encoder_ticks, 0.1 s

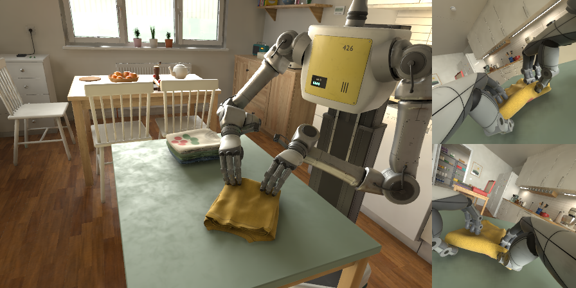R joints 24 30 -49 117 23 -47 33, 560 18 43, 13 42 -90, 73 58 37, 5, tips 17 42 133, 25 62 135, 7 63 135, -11 58 132. L joints 3 13 -55 115 -56 -83 84, 498 91 33, 56 3 -83, -74 -44 -51, 45, tips 14 -20 134, 25 -82 135, 7 -82 135, -11 -82 131. Torso joints 695. Camera 1066 560 489, -56 -72 -41, -80 59 5
2324,2387,1488,3384,2306,1514,2426,5,17,42,133,25,62,135,7,63,135,-11,58,132,2077,2199,1428,3361,1406,1104,3008,45,14,-20,134,25,-82,135,7,-82,135,-11,-82,131,695

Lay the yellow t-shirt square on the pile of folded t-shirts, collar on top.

2324,2387,1488,3384,2306,1514,2426,0,17,51,130,24,57,133,6,60,134,-11,58,132,2080,2202,1435,3360,1413,1109,3007,43,14,-20,134,25,-81,135,7,-81,135,-11,-81,131,695
